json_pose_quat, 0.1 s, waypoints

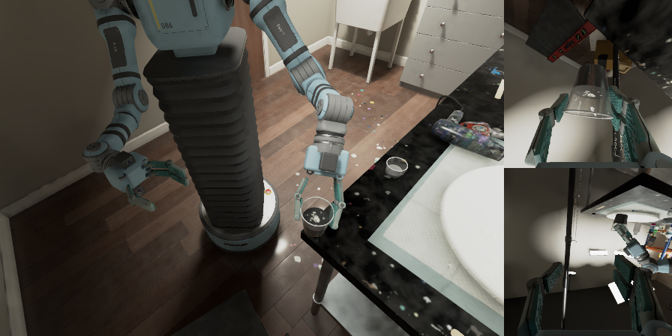R 569 45 232, 45 90 0, -89 44 -12, 85. L 579 359 151, 73 -19 -66, 13 98 -14, 64. Camera 874 298 637, -66 -13 -74, -8 99 -11
{"right": {"position": [0.569, 0.045, 0.232], "rotation": [0.623, -0.408, 0.577, 0.335], "gripper": 0.085}, "left": {"position": [0.579, 0.359, 0.151], "rotation": [0.402, 0.032, 0.911, -0.088], "gripper": 0.064}}

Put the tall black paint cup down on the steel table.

{"right": {"rotation": [0.623, -0.409, 0.577, 0.335]}, "left": {"position": [0.574, 0.410, 0.126], "rotation": [0.402, 0.026, 0.912, -0.081], "gripper": 0.062}}
